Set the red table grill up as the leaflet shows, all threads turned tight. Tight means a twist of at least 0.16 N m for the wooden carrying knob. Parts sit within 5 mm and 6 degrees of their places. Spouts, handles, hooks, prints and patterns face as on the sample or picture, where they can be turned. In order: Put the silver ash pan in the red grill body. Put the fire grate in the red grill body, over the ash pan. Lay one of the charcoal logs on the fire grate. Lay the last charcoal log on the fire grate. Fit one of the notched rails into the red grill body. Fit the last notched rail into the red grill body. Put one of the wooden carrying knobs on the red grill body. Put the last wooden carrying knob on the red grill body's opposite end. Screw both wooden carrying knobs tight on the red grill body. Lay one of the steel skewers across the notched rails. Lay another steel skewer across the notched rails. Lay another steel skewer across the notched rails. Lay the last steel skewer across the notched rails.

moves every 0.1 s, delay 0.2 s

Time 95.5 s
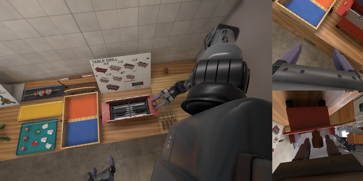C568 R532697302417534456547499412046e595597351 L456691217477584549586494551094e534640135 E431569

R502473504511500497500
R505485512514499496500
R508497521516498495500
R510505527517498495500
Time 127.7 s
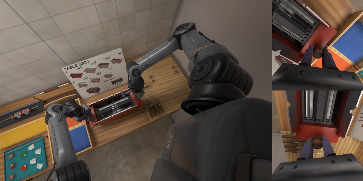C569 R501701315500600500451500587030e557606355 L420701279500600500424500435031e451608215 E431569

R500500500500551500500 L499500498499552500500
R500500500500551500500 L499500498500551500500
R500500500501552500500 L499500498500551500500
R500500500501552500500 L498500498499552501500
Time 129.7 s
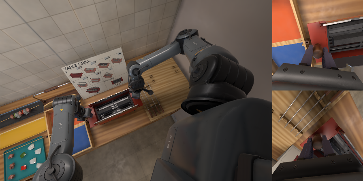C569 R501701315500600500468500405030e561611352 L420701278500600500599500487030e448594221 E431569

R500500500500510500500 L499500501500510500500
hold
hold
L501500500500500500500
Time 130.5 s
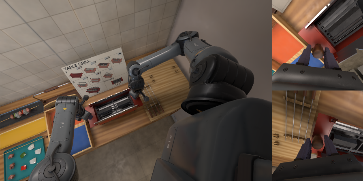C569 R501701315500600500442500418040e561612351 L420701279500600500591500459040e448594221 E431569

R500500500500449500500 L500500500499448500500
R500500499500448500500 L500500500500449500500
R499500500500448500500 L500500500500449500500
R500500500500449500500 L500500500500449500500
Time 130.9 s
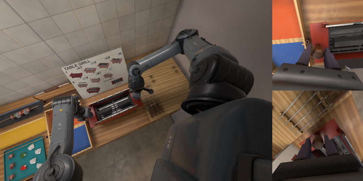C569 R501701315500600500514500401040e560610353 L420701278500600500594500534040e450597220 E431569

R501500500500449500500 L501501500500449500500
R500500500500449500500 L500500499500449500500
R500500500500448500500 L500500500500449500500
R500500500500448500500 L500500500500449500500
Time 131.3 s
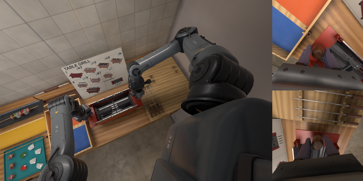C569 R501701315500600500581500441040e559608354 L420701278500600500542500591040e451600220 E431569

R500500500500449500500 L500500500500449500500
R499500500500449500500 L499500500500449500500
R499500500500448500500 L500500501500448500500
R500500500500448500500 L501500500500448500500
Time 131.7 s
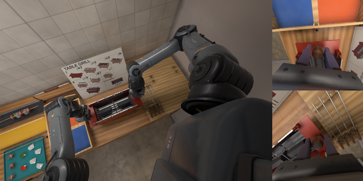C569 R501701315500600500599500516040e558607355 L420701278500600500465500594040e451602219 E431569

R500500500500449500500 L501500500500449500500
R501500500500449500500 L499500500500449500500
R500499501500449500500 L500500500500449500500
R500500500500449500500 L500500500500449500500
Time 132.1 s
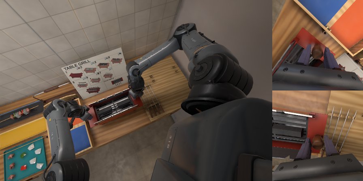C569 R500701315500600500558500582040e556605356 L420701278500600500408500540040e451604218 E431569

R500500500500448500500 L500500500500449500500
R500500500500448500500 L500500500500449500500
R500500500500449500500 L500500500500449500500
R500500500500449500500e495494503 L500501500500449500500
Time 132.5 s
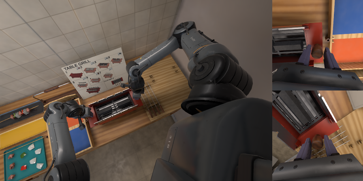C569 R501701315500600500482500598040e555604356 L420701278500600500407500463040e451607216 E431569

R500500500500449500500 L500500500500449500500
R500500500500449500500 L500500500500449500500
R500500499500452499500 L500500500500452500500e502507495
R500500500500470499500 L500500500500470500500
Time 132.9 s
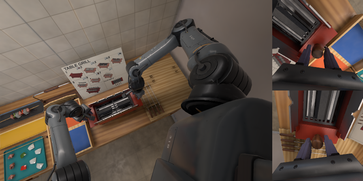C569 R500701315500600500417500556040e554602357 L420701278500600499461500408040e452610214 E431569

R500500500499490500500
hold
R500500500500500500460 L500501500500500500460
L500500500
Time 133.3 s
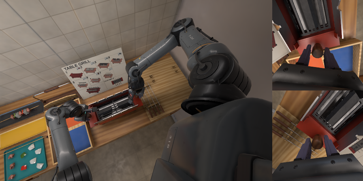C569 R501701315500600500403500523040e553602358 L420701278500600500496500400040e452612213 E431569

hold
hold
hold
hold
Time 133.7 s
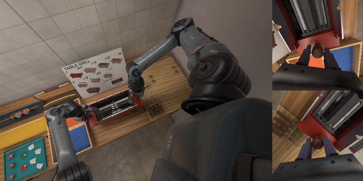C569 R501701315500600500403500523031e553602357 L420701278500600500497500400040e452612213 E431569

hold
hold
R500500500500522500500 L500500500500522500500
R500500500500544500500 L500501500500545500500
R500500500500551500500 L500501499500551500500
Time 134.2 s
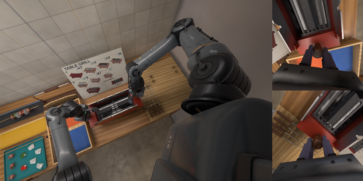C569 R501701315500600500404500527030e553602357 L420701279500600500492500400030e452611213 E431569

R500500500501552500500 L500501499500551500500
R500500500501552500500 L500501499500551500500
R500500500500551500500 L500501499500551500500e499492505
R500500500500551500500 L499501498500552500500
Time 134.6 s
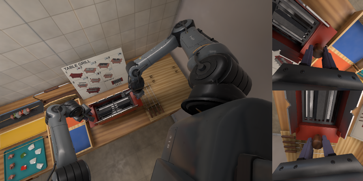C569 R501701315501600500451500587030e555604357 L420701279500600500424500435030e451608215 E431569

R500500500501552500500 L499501498500552500500
R500500500501552500500 L499501498500551500500
R500500500501551500500 L499501498499551500500
R500500500501551500500 L498501498499551501500
